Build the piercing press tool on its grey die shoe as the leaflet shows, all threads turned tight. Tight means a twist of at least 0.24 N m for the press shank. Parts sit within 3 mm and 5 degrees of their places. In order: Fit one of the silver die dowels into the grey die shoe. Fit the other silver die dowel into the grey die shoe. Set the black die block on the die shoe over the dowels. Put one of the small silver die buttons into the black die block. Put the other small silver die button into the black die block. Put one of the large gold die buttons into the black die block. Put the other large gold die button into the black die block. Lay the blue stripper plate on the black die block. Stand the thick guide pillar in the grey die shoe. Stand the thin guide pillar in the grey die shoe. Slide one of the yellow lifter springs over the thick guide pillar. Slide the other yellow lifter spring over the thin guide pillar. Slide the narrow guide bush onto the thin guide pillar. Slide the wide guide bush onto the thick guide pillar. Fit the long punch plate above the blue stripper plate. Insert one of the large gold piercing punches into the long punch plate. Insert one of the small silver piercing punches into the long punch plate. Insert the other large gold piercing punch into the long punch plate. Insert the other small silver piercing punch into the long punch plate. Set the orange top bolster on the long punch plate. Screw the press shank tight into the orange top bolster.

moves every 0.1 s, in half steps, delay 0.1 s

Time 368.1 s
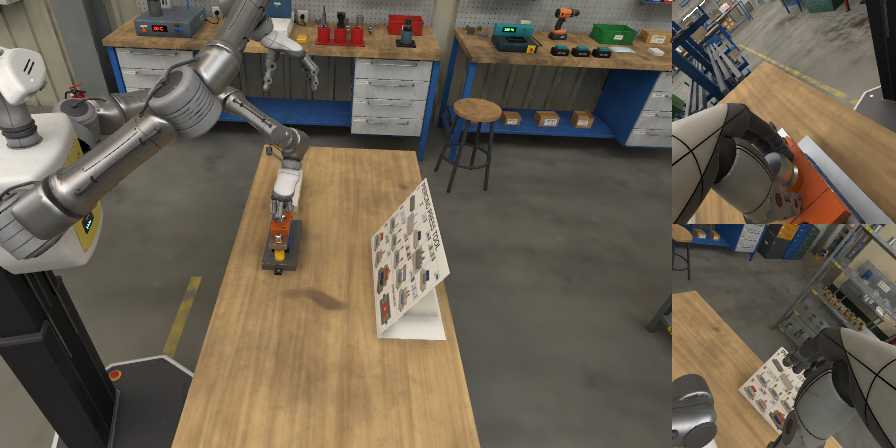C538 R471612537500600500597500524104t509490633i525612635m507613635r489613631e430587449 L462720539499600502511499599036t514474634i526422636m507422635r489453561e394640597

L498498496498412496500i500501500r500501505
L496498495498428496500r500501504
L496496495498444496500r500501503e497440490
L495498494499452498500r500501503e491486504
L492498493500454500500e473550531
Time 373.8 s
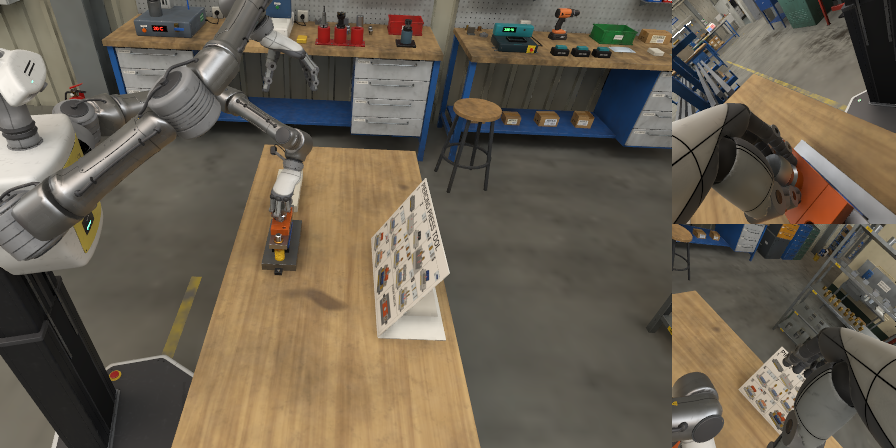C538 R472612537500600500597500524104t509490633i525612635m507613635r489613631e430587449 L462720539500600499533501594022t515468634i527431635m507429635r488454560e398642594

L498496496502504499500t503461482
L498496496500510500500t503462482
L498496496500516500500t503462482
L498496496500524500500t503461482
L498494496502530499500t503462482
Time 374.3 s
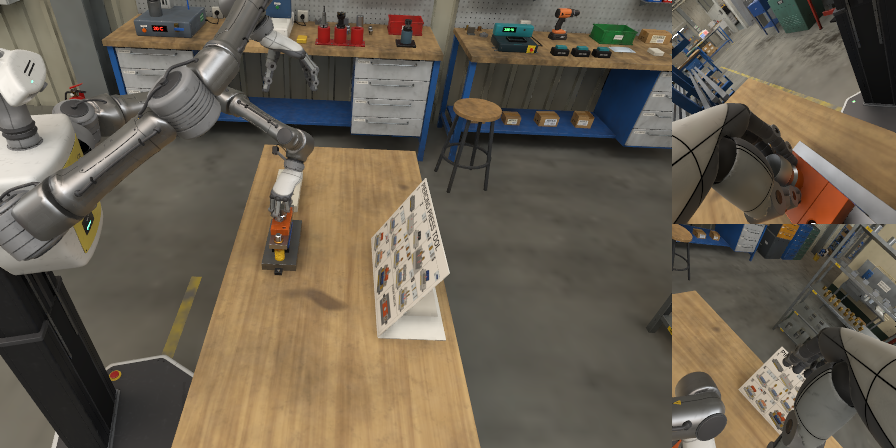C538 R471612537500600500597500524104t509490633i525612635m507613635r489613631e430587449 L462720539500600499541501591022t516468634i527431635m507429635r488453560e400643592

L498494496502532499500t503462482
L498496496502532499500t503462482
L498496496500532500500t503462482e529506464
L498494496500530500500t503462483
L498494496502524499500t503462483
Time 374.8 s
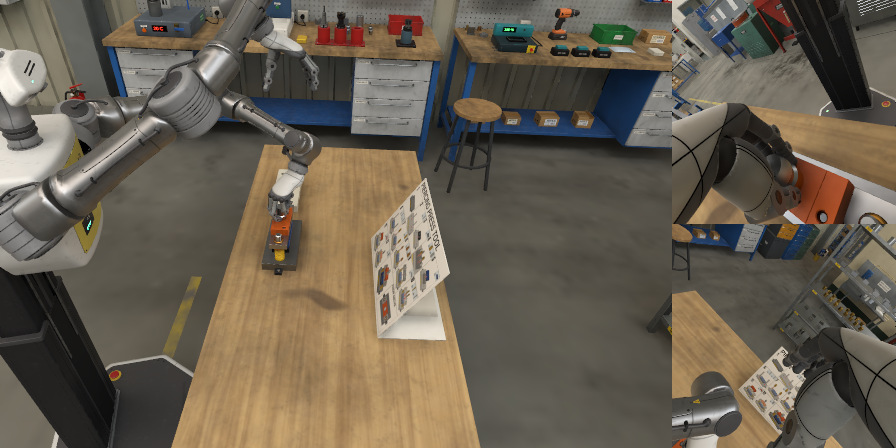C538 R471612537500600500597500524104t509490633i525612635m507613635r489613631e430587449 L462720539500600499564501577022t516468633i527431635m507429635r488453560e405644586

L498494496502518499500t503462483
Lt503462482
Lt503462482
Lt503462482
Lt503462482
Lt503462482
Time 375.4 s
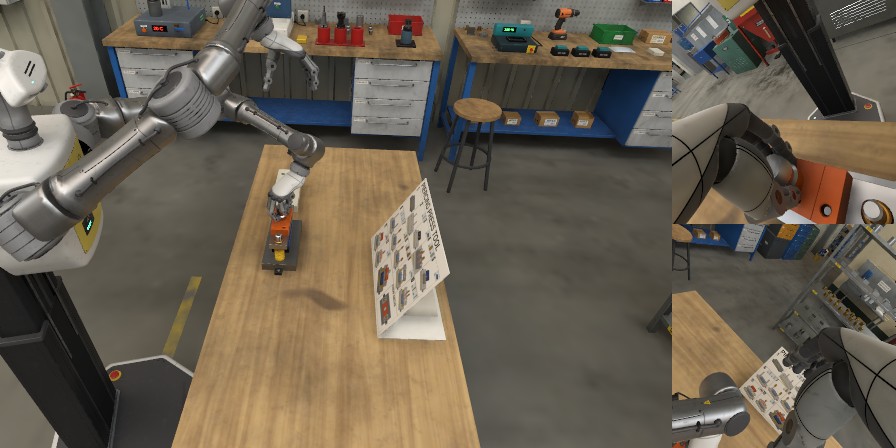C538 R471612537500600500597500524104t509490633i525612635m507613635r489613631e430587449 L462720539500600499571501570022t516468633i527431636m507429635r488453560e406645584

Lt503462482
L497494495502504499500t503462482
Lt503462482
Lt503462482
Lt503462482
Lt503462482
Lt502466486i496520493m499519492
Lt501483495i498509497m500509497
L498492496500502500500t500501500i500499500m501500500
Lm501499500
hold
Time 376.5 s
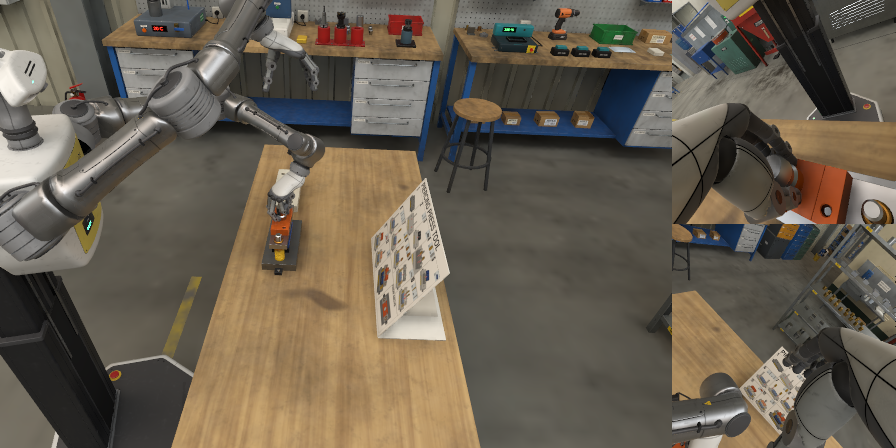C538 R471612537500600500597500524104t509490633i525612635m507613635r489613631e430587449 L462719539500600500571501570024t515470634i527430636m506429636r488453560e406644584

L496498497500500500500t500500499i500500499m500500499
L496500497500498500500t500500499i500499500m500498500
L496498497500482500500t499504500i499494500m500494500r500501502
L496498497502460499500t499506500i499492500m500493500r500502505
L495498498502432499500i499495500m500496500r500501506e463490547
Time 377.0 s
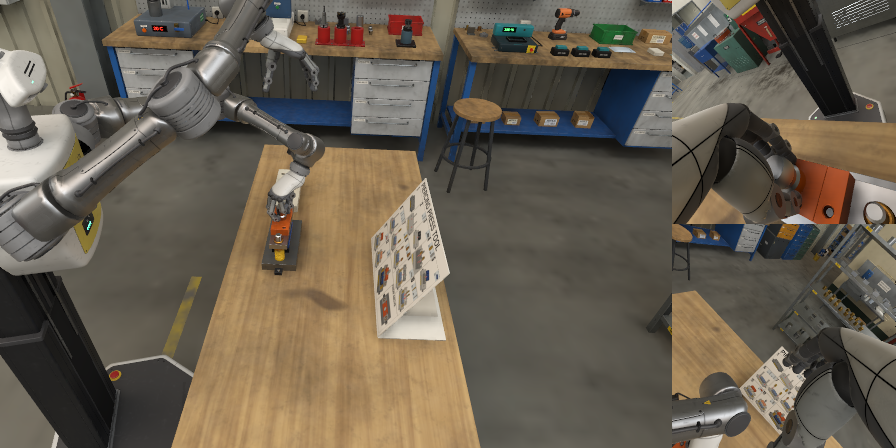C538 R472612537500600500597500524104t509490633i525612635m507613635r489613631e430587449 L462719539500600499568501573031t515473633i527427636m507425636r488453561e405644585

L496498500500406500500t500502501m500500499r501501506e446480564
L496498500497408499500m500501500r501501505
L495498498497428499500m500501500r500502504e458482542
L496496497497456499500t500499500r500501503
hold
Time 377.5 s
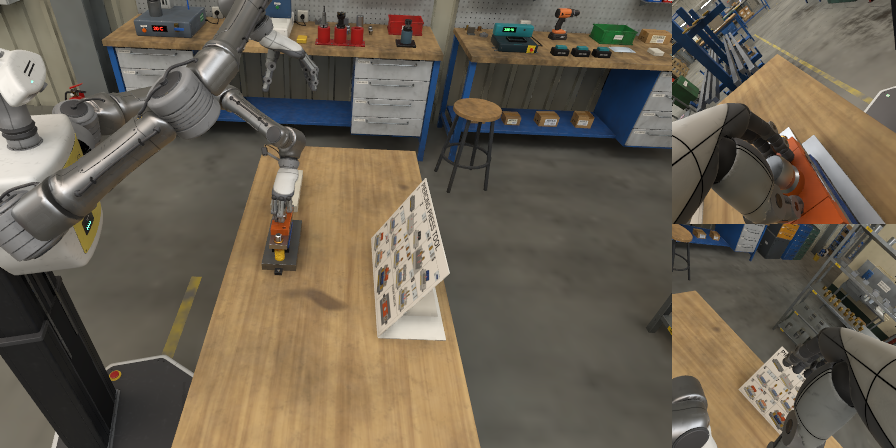C538 R471612538500600500597500524104t509490633i525612635m507613635r489613631e430588449 L462719539499600500501500600039t514477634i526422636m507422635r489456570e392638600

hold
hold
hold
hold
L496498497
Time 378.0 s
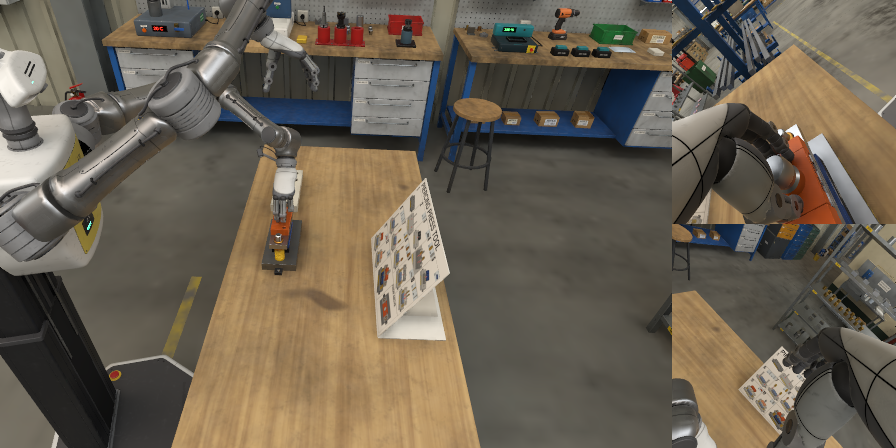C538 R472612537500600500597500524104t509490633i525612635m507613635r489613631e430588449 L462719539500600499497501600038t514476634i526422636m507422635r489456571e391638600

L497500499
L497502499
hold
hold
hold
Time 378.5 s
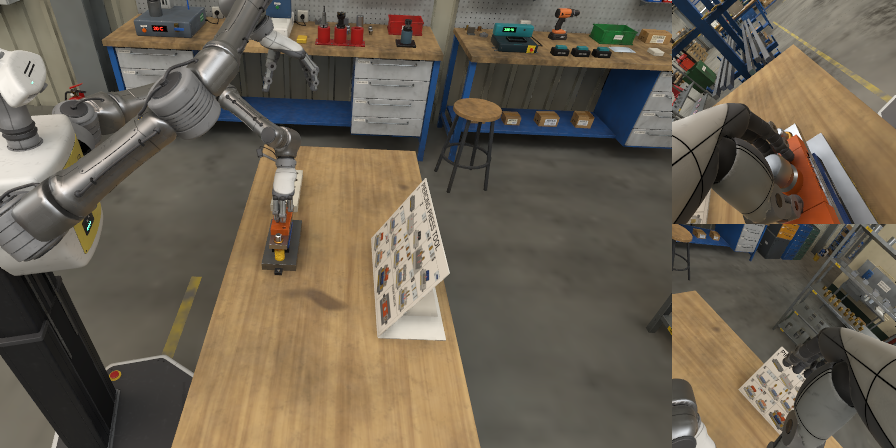C538 R471612537500600500597500524104t509490633i525612635m507613635r489613631e430588449 L462720539500600499497501600038t514476634i526422636m507422635r489456571e391638600

L498496496502500499500t500498500i500503500m500502500
Lt501495500i500506500m500505500
Lt501495500i500506500m500505500
L501498497500502500500t501495500i500506500m500505500
Lt501496500i500506500m500505500
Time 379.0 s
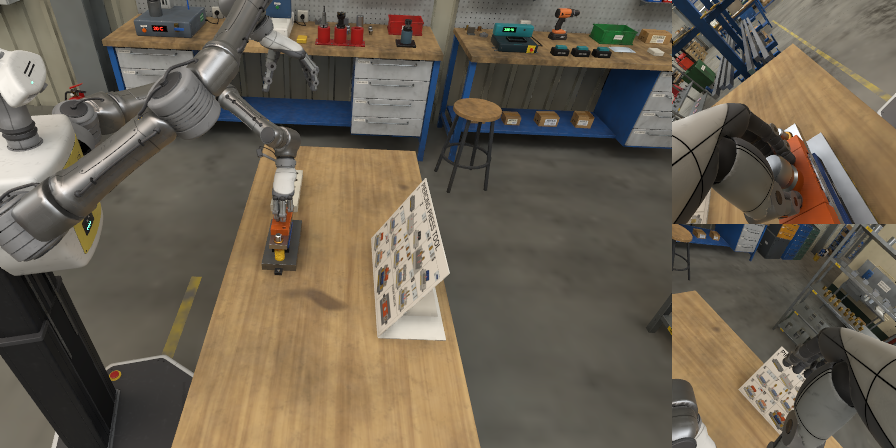C538 R471612537500600500597500524104t509490633i525612635m507613635r489613631e430588449 L462719539500600500498500600028t515472634i526428636m507427636r489456571e391638600

L499498498500502500500t500499500i499502500m500501500
Lt501485496i498509497m500507497r500500499
Lt503469488i497516494m500514493r500500497
L499498498500502500500t505460482i497522492m499520491
L498498496t504461482i497521492r500500497
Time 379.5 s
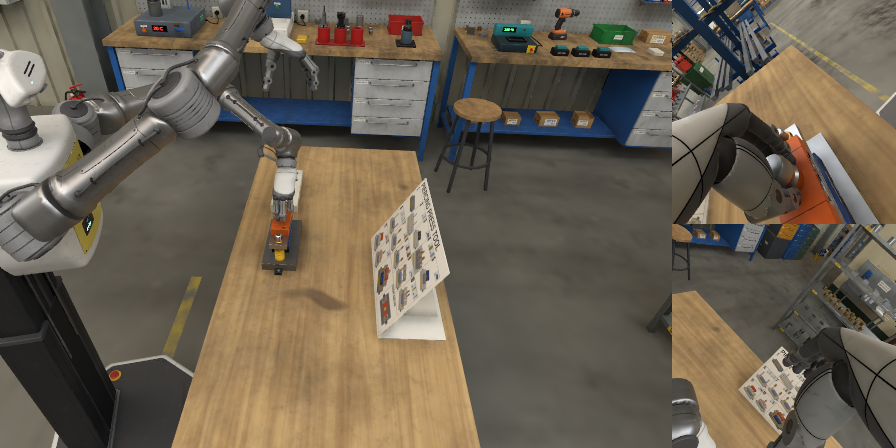C538 R471612537500600500597500524104t509490633i525612635m507613635r489613631e430588449 L462720539500600499499501600023t515468634i526430636m507429635r489456569e392638600

Lt504461482i496522491m499520491r500500497
Lt504462483i496522492r500500497
L498498496502502499500t504462482r500500497
Lt504461482r500499497
L498498496500502500500t504462482r500499497
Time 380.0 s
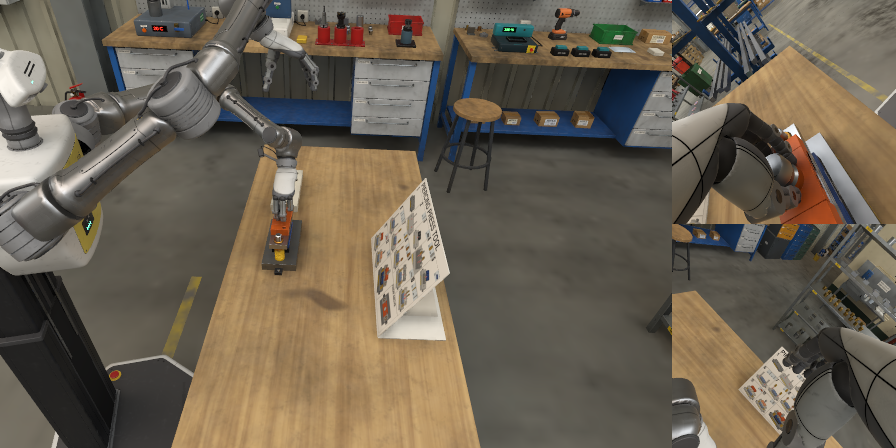C538 R471612537500600500597500524104t509490633i525612635m507613635r489613631e430588449 L462720539500600500500500600022t516468634i527430635m506429635r489456564e392638600

L498498496500502500500t504462482r500499497
L498498496500508500500t504462482r500499498
L498498496500516500500t504462483
L498498496500524500500t504462483r500498499
L498498496500532500500t504462483e528512475
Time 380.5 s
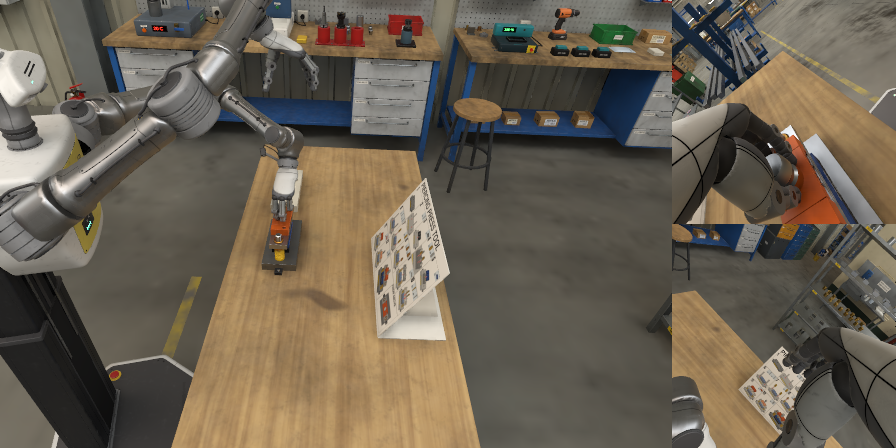C538 R471612537500600500597500524104t509490633i525612635m507613635r489613631e430588449 L462720539500600499508501600022t516468634i527430635m505429635r489454561e393640599

L498498496500534500500t504462483
L497498495502534499500t504462483
L496496497502530499500t504462482i495523491m501518492
L495496498500522500500t504462482m501517492
L495498498501514502500t503462482
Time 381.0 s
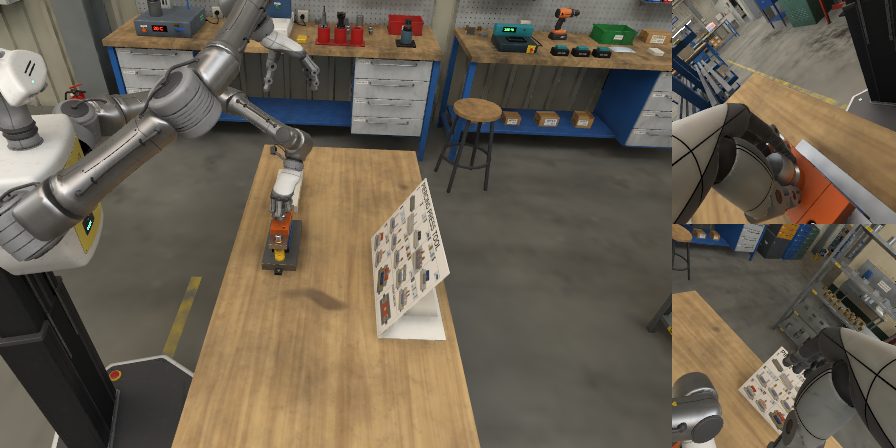C538 R472612537500600500597500524104t509490633i525612635m507613635r489613631e430587449 L462720539500600499535501594022t515468634i525429636m506430635r489453560e398642594

Lt503461482
L496498497502502499500t503461482i498524491
Lt503461482
Lt503461482
Lt502470488i498518494m500513494
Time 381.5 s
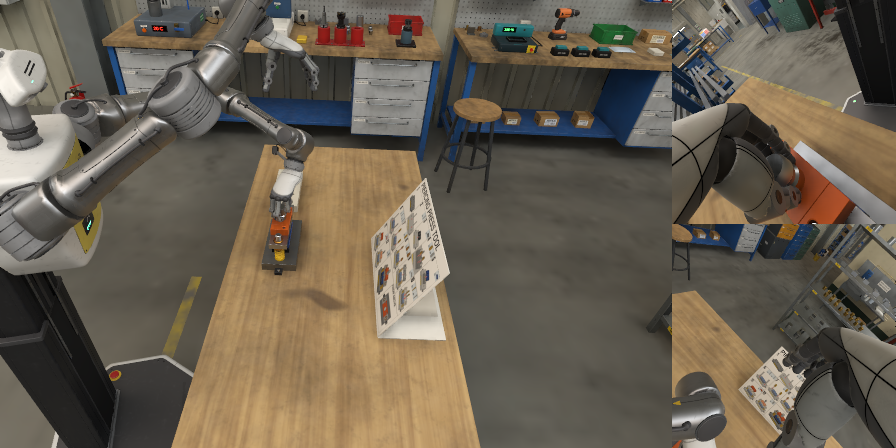C538 R471612537500600500597500524104t509490633i525612635m507613635r489613631e430587449 L462720539500600499537501593023t515469634i525429636m506430635r489453560e398643593

Lt500489497i499506498m500505498
Lt500501500i499500500m500500501
Li499499500m500499500
Li500499500
Lt500500499i500499500m500500499
Lt500502500i500497500m500498500
Lt499506500i500494500m501494500r500502503
Lt499508500i500493500m501489500r500503507
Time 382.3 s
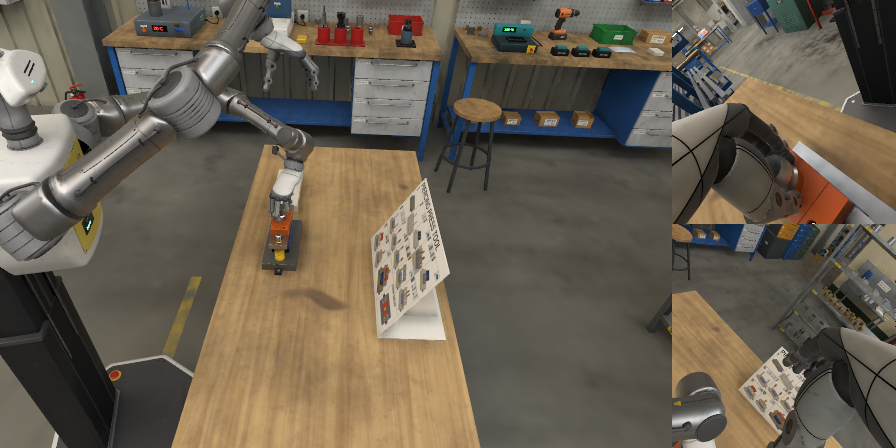C538 R471612537500600500597500524104t509490633i525612635m507613635r489613631e430587449 L462720539500600499538501593032t515473634i525424636m506425635r489454561e398643593

Lt499506500i501495500m501493500r500503507
Lm500498500r500501506
Lr500500504
Lr500500503
Lt500499500
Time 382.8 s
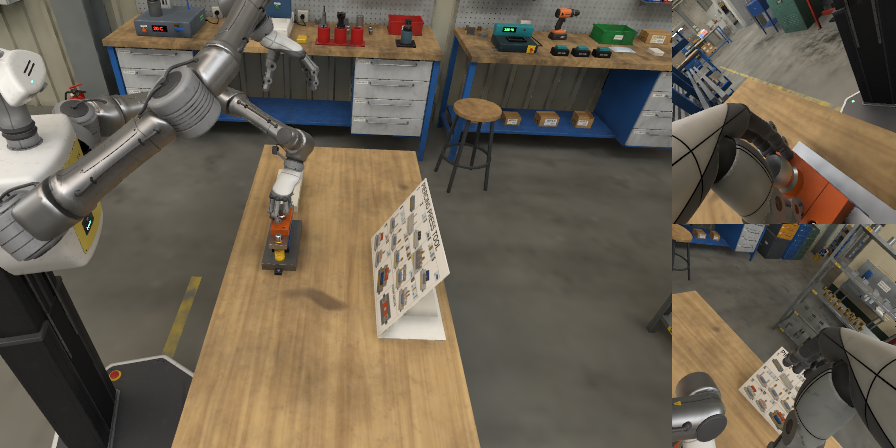C538 R471612537500600500597500524104t509490633i525612635m507613635r489613631e430587449 L462720539500600500538500593044t514479634i526420636m506419635r489456571e399643593

hold
L498498496
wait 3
L498482496t499504500i500497499m500497500
L498462496t499507500i500493499m500493500
L495434503500498500500i500494500e499464503
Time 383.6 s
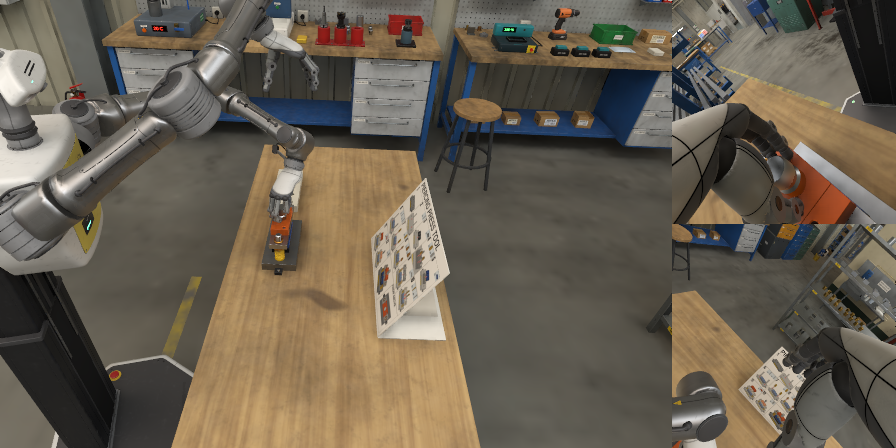C538 R472612537500600500597500524104t509490633i525612635m507613635r489613631e430587449 L462716539500600500537500593049t513482634i526416635m506416635r489456571e398641593

L487416511500494500500
L474414533500484500500
L459426553500474500500
L449444569500468500500e421458558
L445456575501464502500
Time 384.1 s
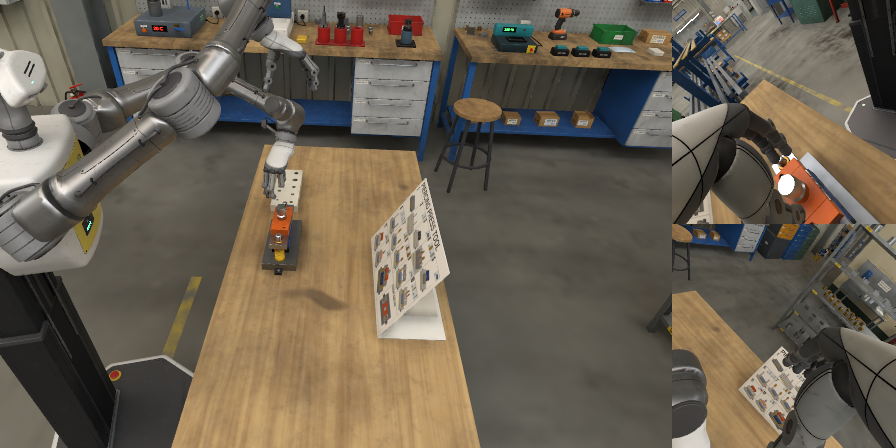C538 R471612537500600500597500524104t509490633i525612635m507613635r489613631e430587449 L455697550501600500521500598056t513485634i526413636m506412635r489456571e384628605

L445466575499464503500
L445470575498464501500
L445472575500464500500e407474538
L444474576501464502500
L444472573501464502500
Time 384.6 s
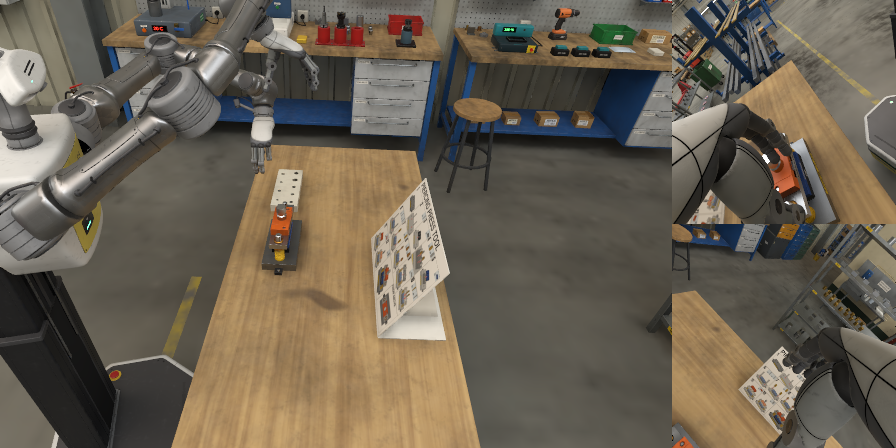C538 R471612537500600500597500524104t509490633i525612635m507613635r489613631e430587449 L442690569501600500490500600056t513485634i526413636m506412635r489456571e363621615

L445474575500464500500
L444474576500464500500
L444474576500464500500
L445472575501464502500
L447472574501464502500
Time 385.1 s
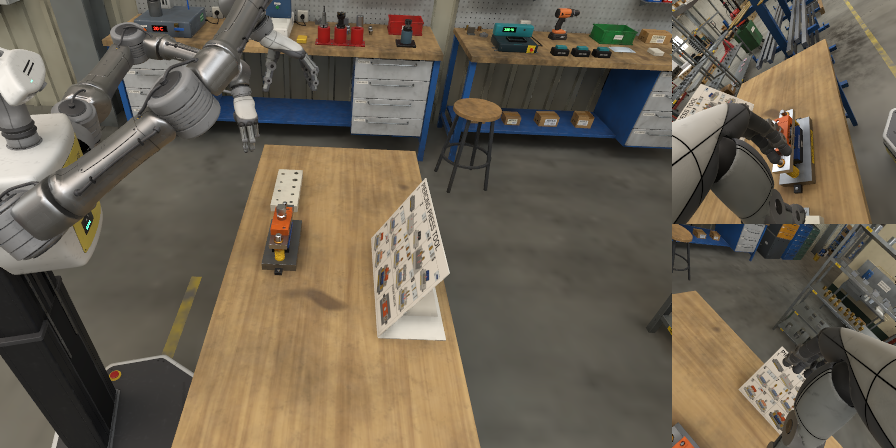C538 R471612537500600500597500524104t509490633i525612635m507613635r489613631e430587449 L426683592500600500454500589056t513485634i526413636m506412635r489456571e331615621

L448472572500464500500
L448474567500468500500
L460482550500476500500
L475488532501484502500
L489494514501492502500
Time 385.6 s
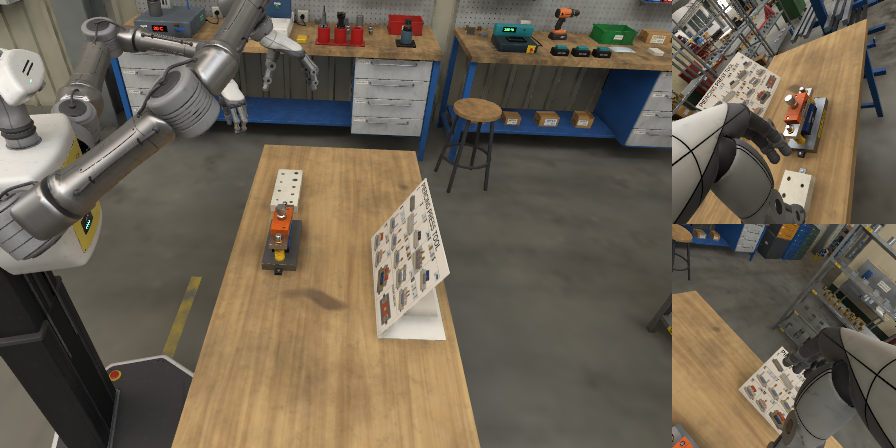C538 R471612537500600500597500524104t509490633i525612635m507613635r489613631e430587448 L415678607501600499434501575056t513485634i526413636m506412635r489456571e316613619

hold
L500498496
hold
hold
hold
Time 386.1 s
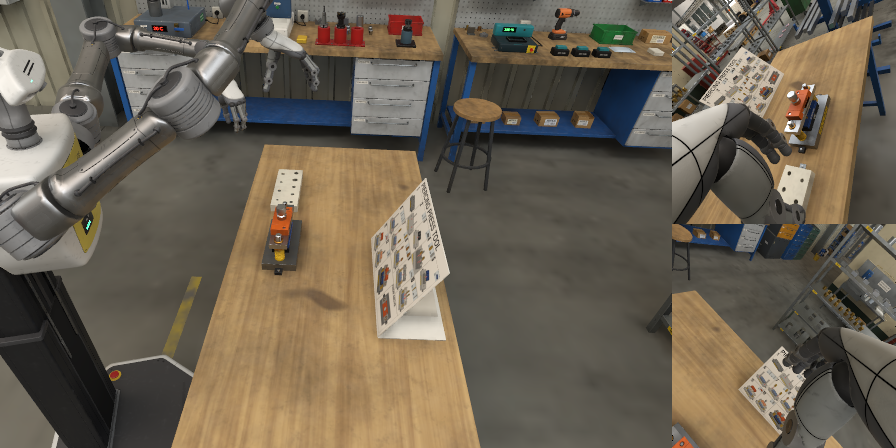C538 R471612537500600500597500524104t509490633i525612635m507613635r489613631e430587449 L415677609500600500432500574056t513485634i526413636m506412635r489456571e314613619

hold
hold
hold
hold
hold
hold
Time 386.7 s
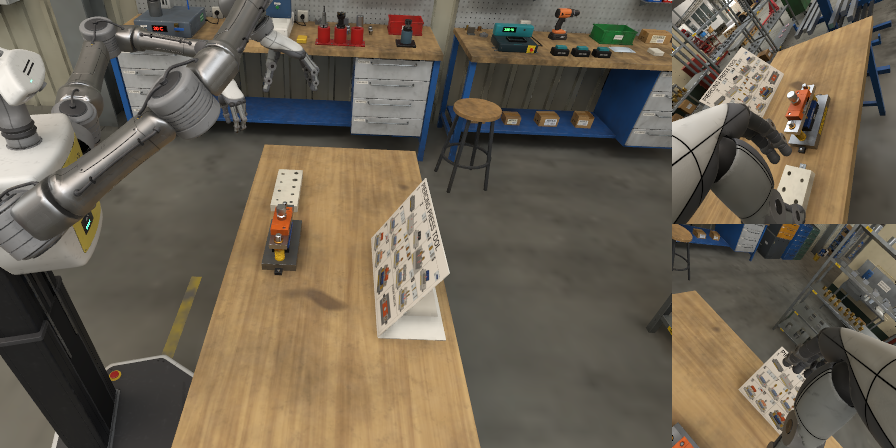C538 R471612537500600500597500524104t509490633i525612635m507613635r489613631e430587449 L415677609500600500432500574056t513485634i526413636m506412635r489456571e314613619

hold
hold
hold
hold
hold
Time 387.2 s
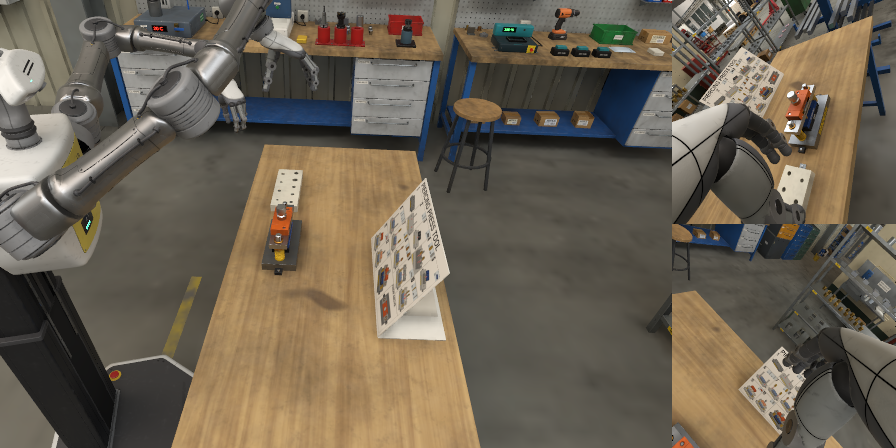C538 R471612537500600500597500524104t509490633i525612635m507613635r489613631e430587449 L415677609500600500432500574056t513485634i526413636m506412635r489456571e314613619

done
